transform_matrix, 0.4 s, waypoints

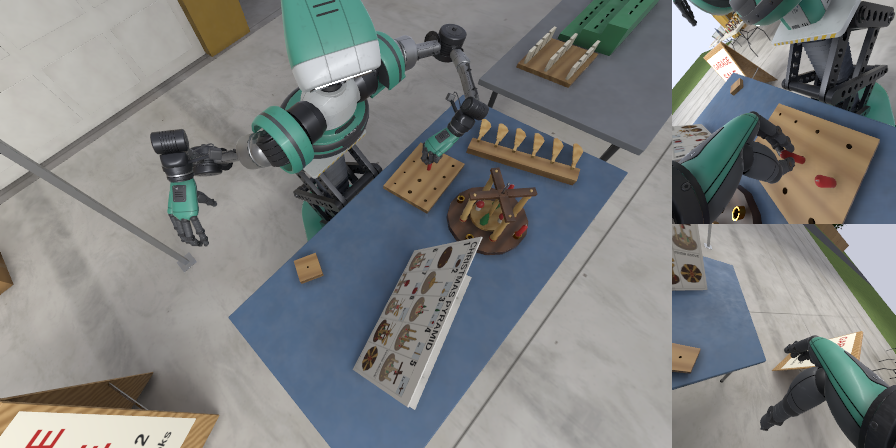R 111 -508 1075, 0 0 -100, 67 -74 0, 96, tips 15 -12 123, 21 106 124, 4 106 125, -13 107 122, -28 104 102. L 336 193 840, 0 0 -100, 43 90 0, 5, tips 15 -35 124, 24 -54 126, 6 -56 125, -10 -40 58, -21 -40 53. Base. Camera 686 -471 1744, -41 24 -88, 70 70 -13
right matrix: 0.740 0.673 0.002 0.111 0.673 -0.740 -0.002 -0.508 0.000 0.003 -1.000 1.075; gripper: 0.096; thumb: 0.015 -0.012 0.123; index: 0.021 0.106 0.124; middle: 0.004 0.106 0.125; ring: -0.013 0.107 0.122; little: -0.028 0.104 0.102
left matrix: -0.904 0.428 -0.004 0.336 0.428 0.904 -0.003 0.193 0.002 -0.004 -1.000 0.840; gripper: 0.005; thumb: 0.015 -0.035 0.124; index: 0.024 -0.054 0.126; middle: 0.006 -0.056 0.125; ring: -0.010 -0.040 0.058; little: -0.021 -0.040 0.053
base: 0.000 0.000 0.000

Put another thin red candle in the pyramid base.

left matrix: -0.959 0.284 -0.002 0.362 0.284 0.959 0.001 0.159 0.002 0.001 -1.000 0.880; gripper: 0.000; thumb: 0.016 -0.045 0.121; index: 0.022 -0.048 0.123; middle: 0.006 -0.050 0.122; ring: -0.011 -0.042 0.056; little: -0.021 -0.040 0.052
